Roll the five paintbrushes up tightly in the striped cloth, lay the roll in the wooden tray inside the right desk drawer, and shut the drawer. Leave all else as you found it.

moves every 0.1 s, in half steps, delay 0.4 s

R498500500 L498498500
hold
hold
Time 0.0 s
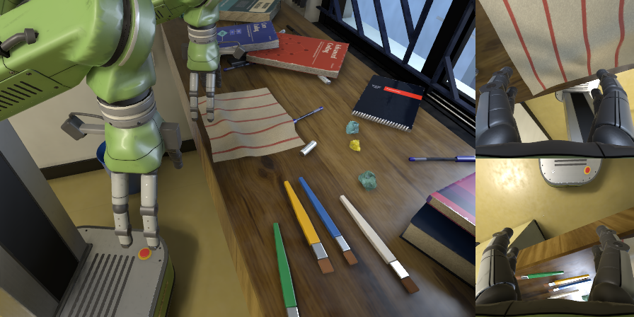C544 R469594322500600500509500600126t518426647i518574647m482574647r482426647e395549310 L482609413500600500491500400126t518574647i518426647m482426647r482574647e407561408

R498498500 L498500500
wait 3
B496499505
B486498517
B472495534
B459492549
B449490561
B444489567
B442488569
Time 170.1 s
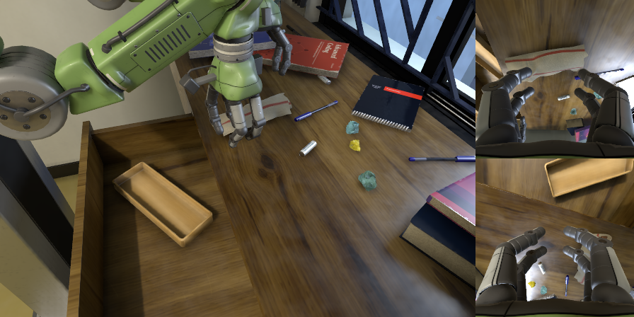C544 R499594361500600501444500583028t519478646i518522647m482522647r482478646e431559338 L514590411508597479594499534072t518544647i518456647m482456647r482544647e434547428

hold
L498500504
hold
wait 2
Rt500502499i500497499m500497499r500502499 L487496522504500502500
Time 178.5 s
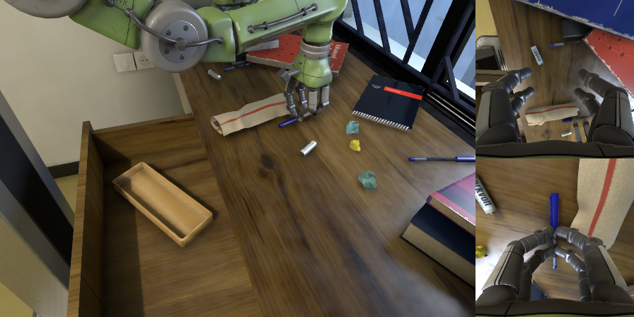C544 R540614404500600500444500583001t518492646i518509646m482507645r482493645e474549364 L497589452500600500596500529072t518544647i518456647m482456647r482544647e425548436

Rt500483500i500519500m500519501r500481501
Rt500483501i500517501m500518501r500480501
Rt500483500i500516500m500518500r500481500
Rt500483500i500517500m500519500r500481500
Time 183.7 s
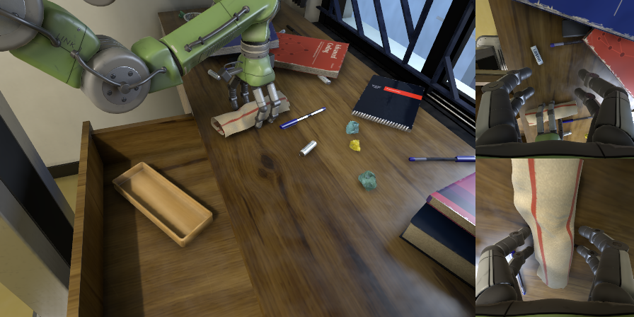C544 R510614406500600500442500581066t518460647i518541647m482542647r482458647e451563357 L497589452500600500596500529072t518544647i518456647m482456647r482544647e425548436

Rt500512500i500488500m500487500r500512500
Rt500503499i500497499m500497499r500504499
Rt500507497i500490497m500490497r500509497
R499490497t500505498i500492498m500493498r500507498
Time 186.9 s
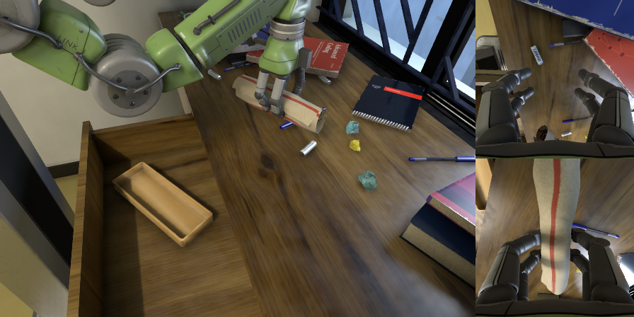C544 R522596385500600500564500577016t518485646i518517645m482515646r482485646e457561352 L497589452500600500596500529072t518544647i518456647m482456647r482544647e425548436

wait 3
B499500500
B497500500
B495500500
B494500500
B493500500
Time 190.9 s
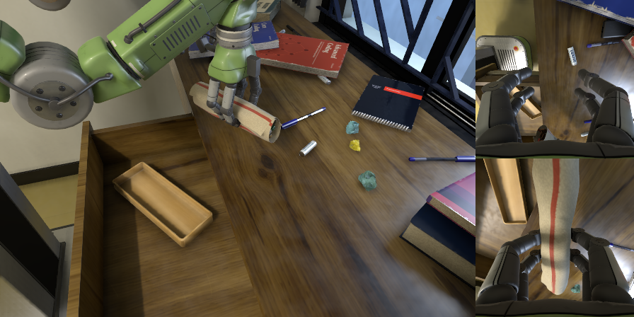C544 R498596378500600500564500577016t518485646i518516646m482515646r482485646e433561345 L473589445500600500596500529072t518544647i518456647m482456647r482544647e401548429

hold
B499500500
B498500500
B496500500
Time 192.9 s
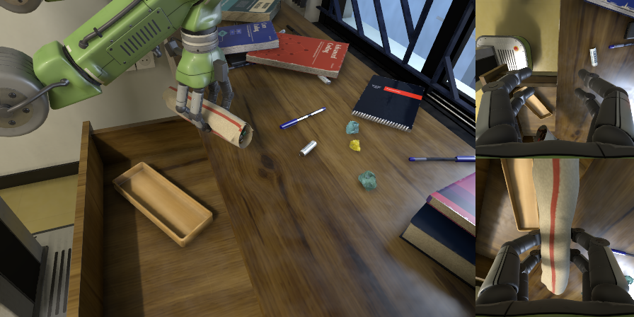C544 R484596374500600500564500577015t518485646i518516646m482515646r482485646e420561341 L460589441500600500596500529072t518544647i518456647m482456647r482544647e388548425

B499500500
B498500500
B496501500
B495501500
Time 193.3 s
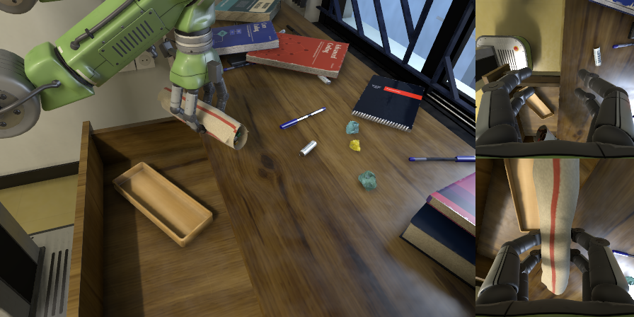C544 R482596373500600500564500577015t518485646i518516646m482515646r482485646e418561341 L458589440500600500596500529072t518544647i518456647m482456647r482544647e386548425

B493500500
B492500500
B491500500
B491500500
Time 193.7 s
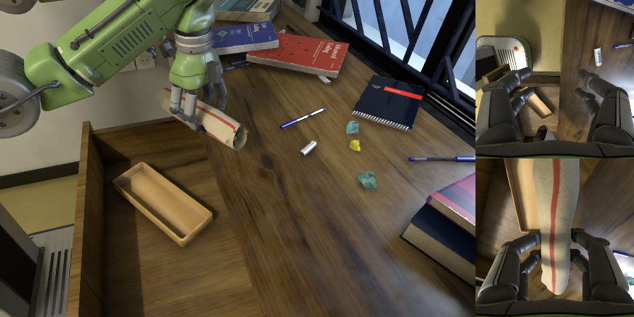C544 R482596373500600500564500577015t518485646i518516646m482515646r482485646e417561340 L458589440500600500596500529072t518544647i518456647m482456647r482544647e385548425

B490500500
B490500499
B489500499
B490500500
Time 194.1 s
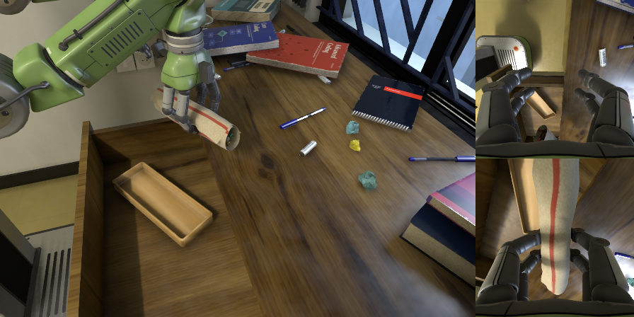C544 R479596372500600500564500577015t518485646i518516646m482515646r482485646e414561340 L454589439500600500596500529072t518544647i518456647m482456647r482544647e382548424

B490500500
B492500500
B492500500
B494500500
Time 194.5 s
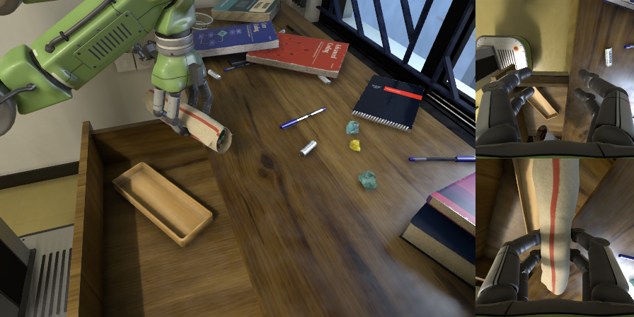C544 R474596371500600500564500577015t518485646i518516646m482515646r482485646e409561338 L450589438500600500596500529072t518544647i518456647m482456647r482544647e377548422

B495500500
B497501500
hold
B499500500
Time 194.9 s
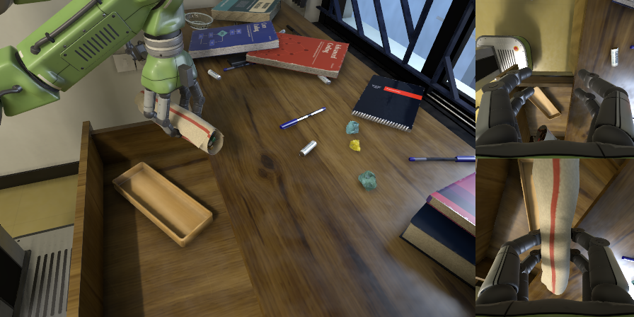C544 R470596370500600500564500577015t518485646i518516646m482515646r482485646e406561337 L446589437500600500596500529072t518544647i518456647m482456647r482544647e374548421

B497500500
B494500500
B492500500
B491500500
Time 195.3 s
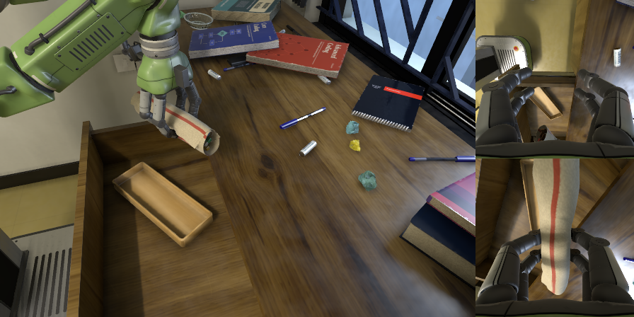C544 R469596369500600500564500577015t518485646i518516646m482515646r482485646e405561337 L445589437500600500596500529072t518544647i518456647m482456647r482544647e373548421

B491500500
B492500500
B495500500
hold
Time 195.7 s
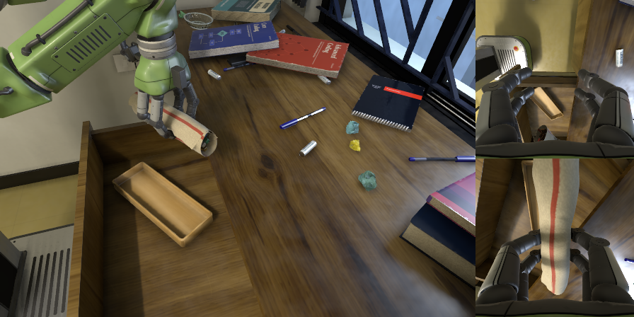C544 R467596369500600500564500577015t518485646i518516646m482515646r482485646e402561336 L443589436500600500596500529072t518544647i518456647m482456647r482544647e370548420

hold
hold
hold
hold
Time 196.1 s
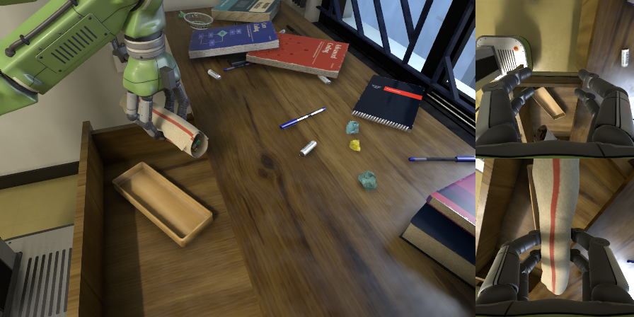C544 R464596368500600500564500577015t518485646i518516646m482515646r482485646e400561335 L440589435500600500596500529072t518544647i518456647m482456647r482544647e368548420

R487516498
R479538501500502500500
R473560500
R470574501500502500500
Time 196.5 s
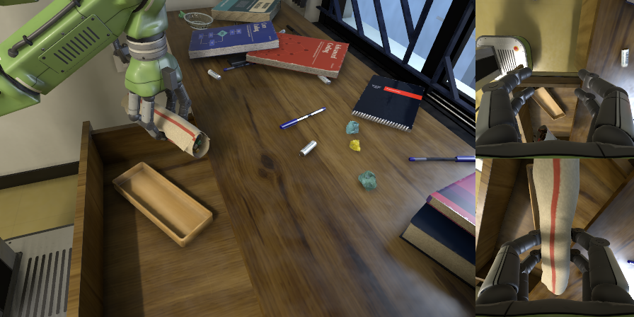C544 R465597368500600500564500577015t518485646i518516646m482515646r482485646e400561335 L440589435500600500596500529072t518544647i518456647m482456647r482544647e368548420

R472582502
R478578500501502498500
R484576497
R491572496
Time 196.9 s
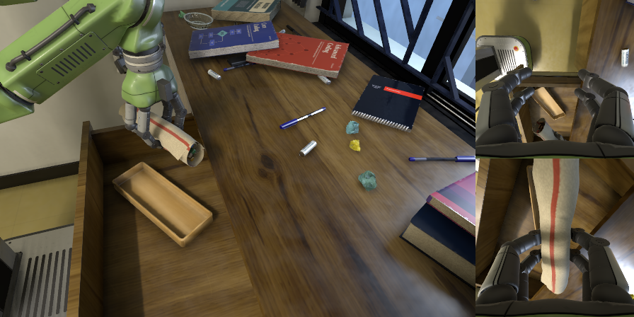C544 R460606368500600500565500576015t518485646i518516646m482515646r482485646e394566333 L440589435500600500596500529072t518544647i518456647m482456647r482544647e368548420

R495564496
R497556496r500504499
R496546498
R496534498
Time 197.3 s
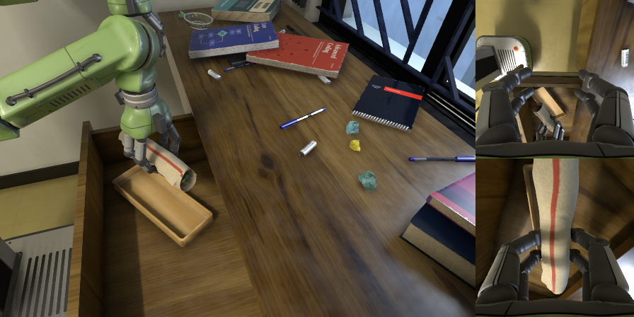C544 R456623368500600500566500575015t518485646i518516646m482515646r482485646e389568331 L440589435500600500596500529072t518544647i518456647m482456647r482544647e368548420

R496516498
R498504499
hold
hold
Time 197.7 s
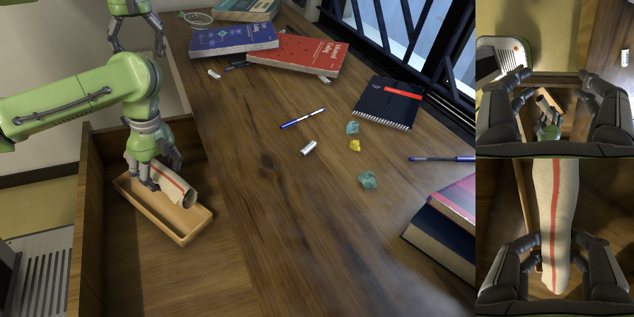C544 R456635368500600500566500575015t518485646i518516646m482515646r482485646e388569331 L440589435500600500596500529072t518544647i518456647m482456647r482544647e368548420

hold
hold
hold
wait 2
R499512497
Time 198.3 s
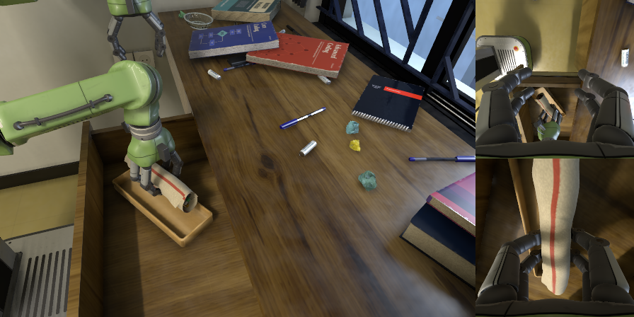C544 R456636368500600500566500575015t518485646i518516646m482515646r482485646e388569331 L440589435500600500596500529072t518544647i518456647m482456647r482544647e368548420

R500528496
R499532493
R497528492
R494524490
R491518491
R491512491
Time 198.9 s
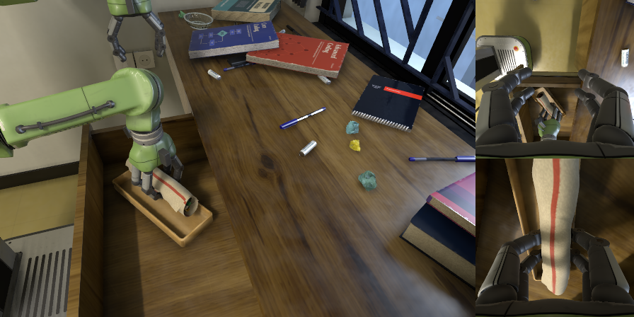C544 R456640367500600500566500575015t518485646i518516646m482515646r482485646e389569331 L440589435500600500596500529072t518544647i518456647m482456647r482544647e368548420

R491508491
R493502492
hold
hold
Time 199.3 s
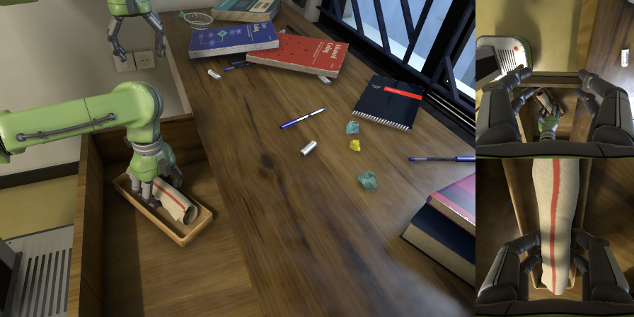C544 R455645366500600500566500575015t518485646i518516646m482515646r482485646e388569330 L440589435500600500596500529072t518544647i518456647m482456647r482544647e368548420

hold
hold
hold
R497500501
hold
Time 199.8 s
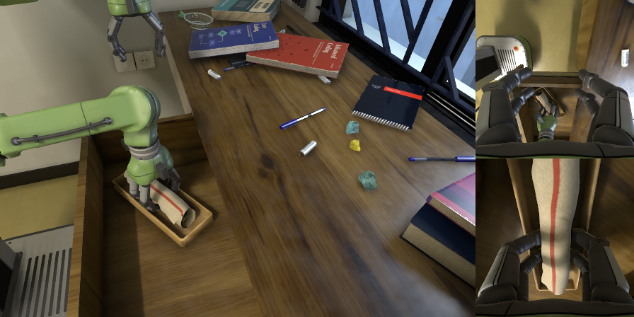C544 R454646364500600500566500575015t518485646i518516646m482515646r482485646e387570329 L440589435500600500596500529072t518544647i518456647m482456647r482544647e368548420

hold
hold
hold
hold
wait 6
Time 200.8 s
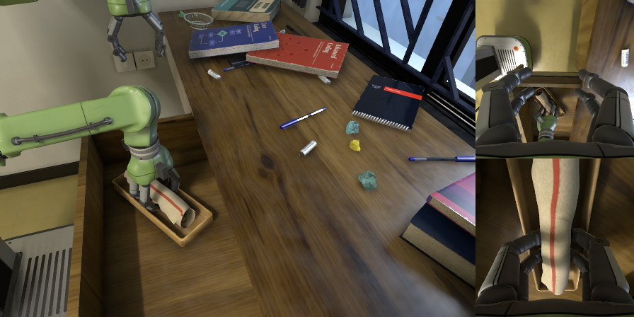C544 R454646365500600500566500575015t518485646i518516646m482515646r482485646e387570329 L440589435500600500596500529072t518544647i518456647m482456647r482544647e368548420

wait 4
R500500500t500499500i500499500m500499500r500501500
R499502502t500490501i500508501m500509501r500491501
Rt500481501i500518501m500519501r500481501
R500496500t500481500i500519501m500520501r500480500
R502494501i500519500m500519500r500478500
R500498500t500493499i500517500m500517500r500479500
R500500500t500492500i500517500m500517500r500480500
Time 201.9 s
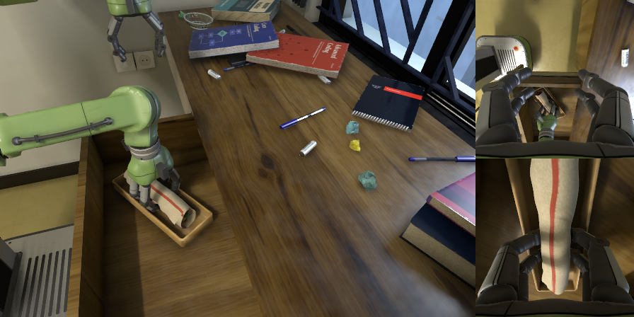C544 R454647365500600500566500575020t518482646i518518646m482517646r482483646e387569329 L440589435500600500596500529072t518544647i518456647m482456647r482544647e368548420

R500500500i500518501m500518501r500481501
R498500499t500493501i500518501m500518501r500481501
R498500499t500493501i500518501m500519501r500482501
R498500499t500493501i500518501m500519501r500482501
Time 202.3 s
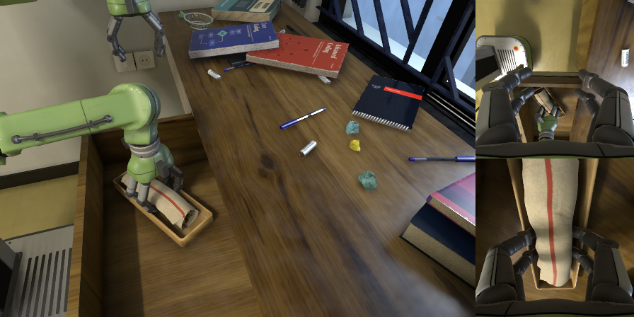C544 R455645365501600500566499575045t518467646i518529645m482528645r482471645e387569329 L440589435500600500596500529072t518544647i518456647m482456647r482544647e368548420

R498500499t500493501i500518501m500519501r500482501
R498500499i500518501
R498496499m500518501
R498480499t500493500i500518500m500518500
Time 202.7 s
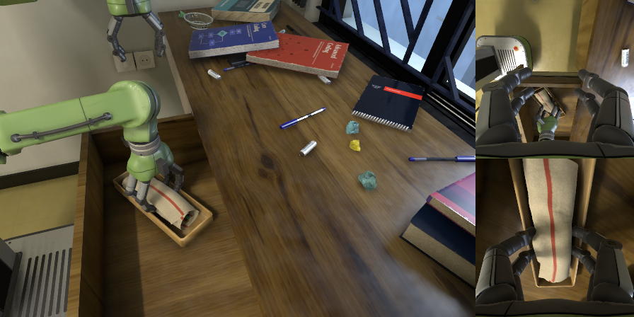C544 R455644365501600500566499575052t518465646i518533645m482533645r482466646e387569329 L440589435500600500596500529072t518544647i518456647m482456647r482544647e368548420

R498462499m500517500
R498442499t500499500i500502500m500503500r500497500
R499424502t500504500i500489500m500489500r500510500
R497428501t500505500i500487500m500487500r500513500
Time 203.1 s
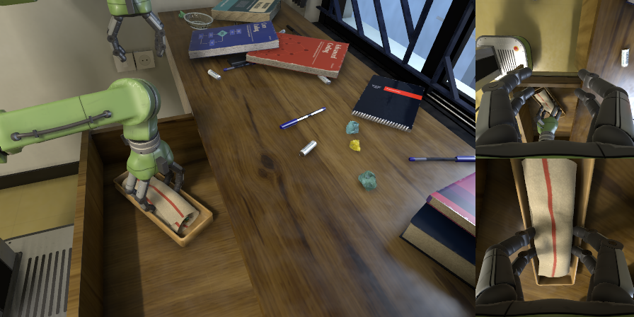C544 R455642365500600500566500575062t518461647i518540647m482539647r482460647e387569329 L440589435500600500596500529072t518544647i518456647m482456647r482544647e368548420

R498444499t500504500i500490500m500490500
R500470500m500495500r500505500
R500490500
hold
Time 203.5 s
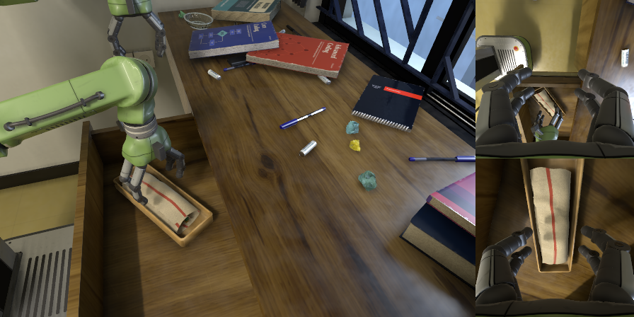C544 R455631366501600500566499575072t518459647i518547647m482547647r482452647e386569329 L440589435500600500596500529072t518544647i518456647m482456647r482544647e368548420

Rr500501500
R498498499500498500500t500497500i500503500m500503500r500498500
R495500496499488502500t500491500i500508500m500508500r500492500
R495502493499476502500t500486500i500514500m500514500r500486500
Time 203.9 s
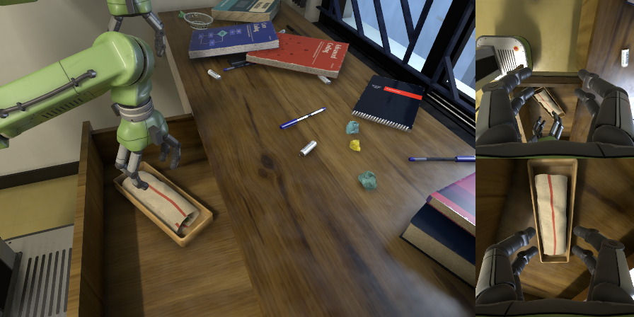C544 R455624366500600500566500575059t518463647i518538647m482538647r482462647e387569329 L440589435500600500596500529072t518544647i518456647m482456647r482544647e368548420

R492506489500462504500
R490508488500450504500
R488508488499440506500
R488508488499438506500
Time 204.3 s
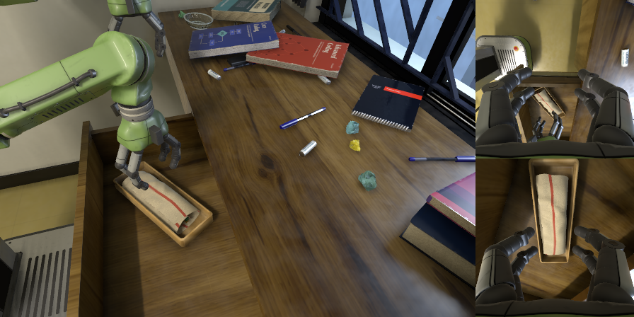C544 R455624365500600500563500578065t518459647i518540647m482540647r482460647e387569329 L440589435500600500596500529072t518544647i518456647m482456647r482544647e368548420

R488508488499438506500
R486508487499436506500
R486508487499436506500
R486508487501438507500
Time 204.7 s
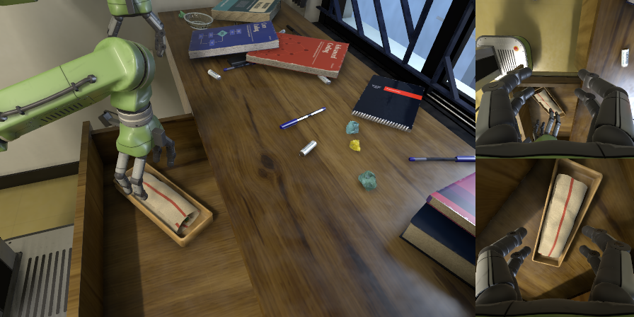C544 R453626363496600499533502594087t518448647i518551647m482551647r482449647e386569329 L440589435500600500596500529072t518544647i518456647m482456647r482544647e368548420

R488508488501438507500
R488508488499438506500
R486510487500438504500
R488510488500442504500
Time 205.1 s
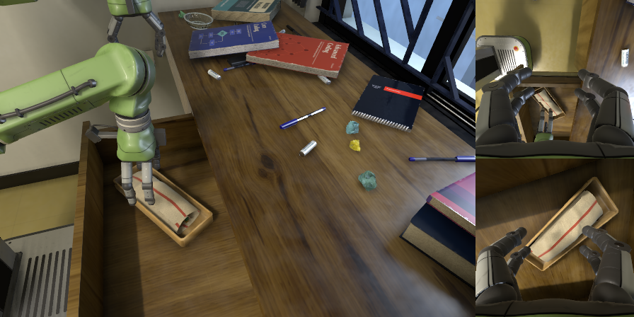C544 R450628360493600496487503599087t518448647i518551647m482552647r482448647e386569328 L440589435500600500596500529072t518544647i518456647m482456647r482544647e368548420

R489516490500454504500
R492524494499468502500
R495532496499482502500
R499532497
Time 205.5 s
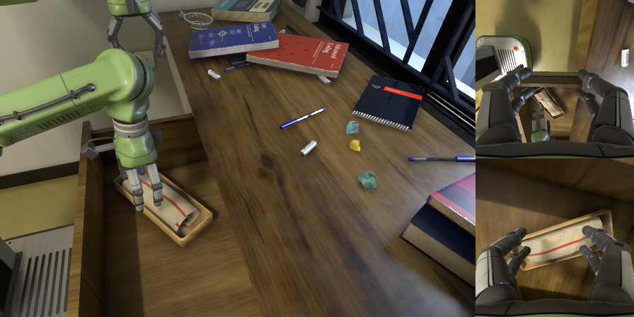C544 R448630358491599492444501583087t518448647i518551647m482552647r482448647e385569328 L440589435500600500596500529072t518544647i518456647m482456647r482544647e368548420

R500520500
hold
hold
hold
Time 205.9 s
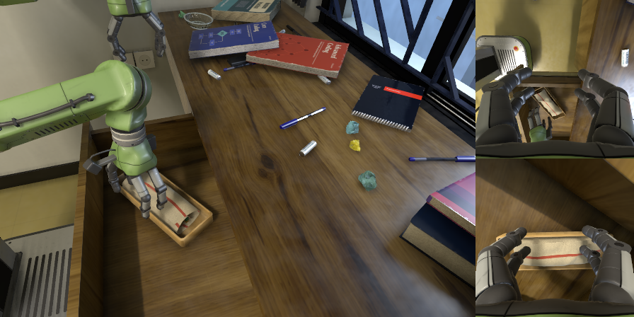C544 R447635356491599489425500566087t518448647i518551647m482552647r482448647e384570327 L440589435500600500596500529072t518544647i518456647m482456647r482544647e368548420

R496512498
R495524496
R495528496
R496524498
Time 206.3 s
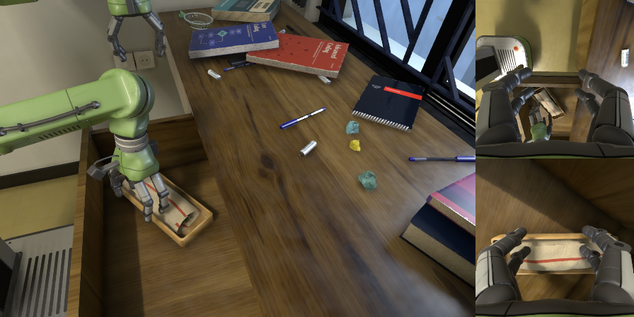C544 R447638356490599489425500566087t518448647i518551647m482552647r482448647e384570328 L440589435500600500596500529072t518544647i518456647m482456647r482544647e368548420

R498520499
R498518499
R500516500
R501516503
